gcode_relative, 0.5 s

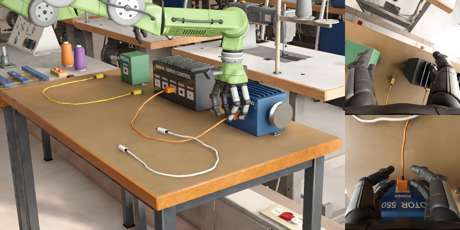R 606 -275 60, -7 -2 -100, -19 98 0, 34, tips 18 -24 146, 18 25 146, -18 26 147, -18 -25 147. L 613 281 195, 51 8 -86, 44 -88 19, 126, tips 18 74 147, 18 -74 147, -18 -74 147, -18 74 147. Base. Camera -135 -1638 573, 36 88 -31, 92 -39 -3

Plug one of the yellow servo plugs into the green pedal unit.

T1 G91 G1 X-13.1 Y-2.6 Z20.2 A-0.3 B-2.4 C-0.5 S33.4
T2 G91 G1 X-11.9 Y20.3 Z-8.6 A-4.5 B-0.4 C9.5 S106.6
T2 M100 (thumb) 0.0 -13.7 0.2
T2 M100 (index) 0.0 13.9 0.3
T2 M100 (middle) 0.0 13.9 0.3
T2 M100 (ring) 0.0 -13.9 0.3
